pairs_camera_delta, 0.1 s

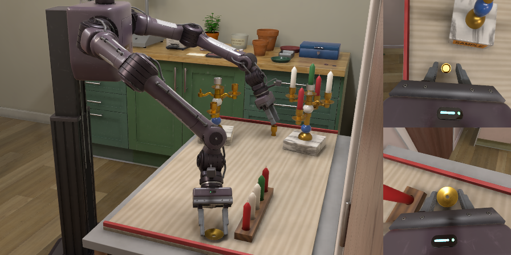R 62 290 1247, 3 91 -42, -100 1 -5, 53. L 366 -33 1975, 44 89 9, -45 30 -84, 44. Base. Camera 729, 1 -94 -34

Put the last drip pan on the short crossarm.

R: position x=+1 y=-12 z=-2 grip=-10 | L: position x=+0 y=+0 z=+0 | base forward=+0 left=+0 turn_left=+0.0
